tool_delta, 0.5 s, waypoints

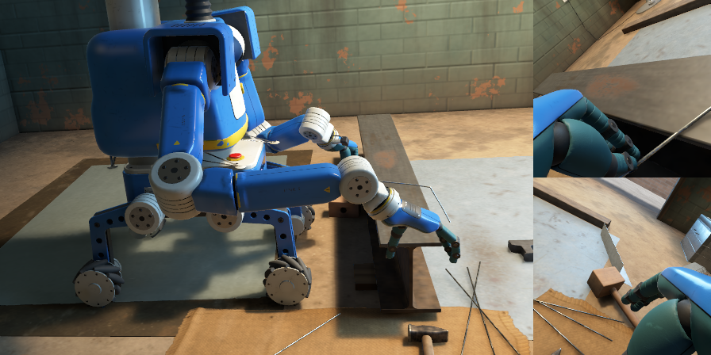R 260 536 1010, 12 96 26, 97 -5 -24, 96, tips 15 -12 123, 21 104 125, 4 106 125. L 208 573 1597, 17 98 0, -59 10 -80, 0, tips 13 -45 124, 21 -51 126, 4 -50 126. Base. Camera 784, -3 33 94, 100 8 0

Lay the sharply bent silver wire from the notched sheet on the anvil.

Rt500500500i500502500m500499500 L523493479499500508501t502493497i499507497m500502498 B500500500
